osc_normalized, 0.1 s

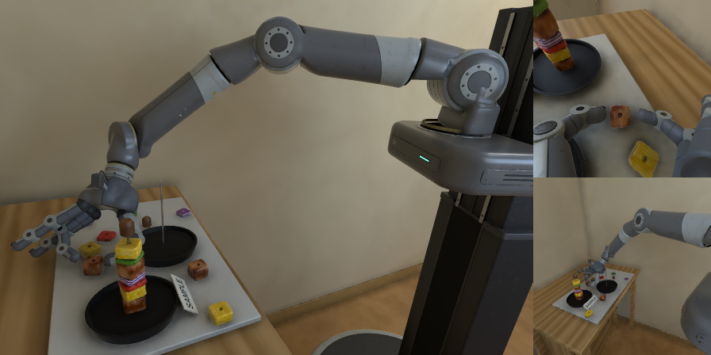R 802 85 38, 13 70 -70, 99 -13 6, 46, tips 0 -36 158, 30 125 157, 0 34 160, -30 125 157. Base. Camera 548 671 443, -13 -93 -35, -99 11 7

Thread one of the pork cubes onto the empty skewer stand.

[0.000, 0.000, 0.000, 0.000, 0.000, 0.000, 0.64, 0.000, 0.019, 0.000, 0.000, 0.000, 0.000, 0.000, -0.025, 0.000, 0.000, 0.000, 0.000, 0.000, 0.000, 0.000]
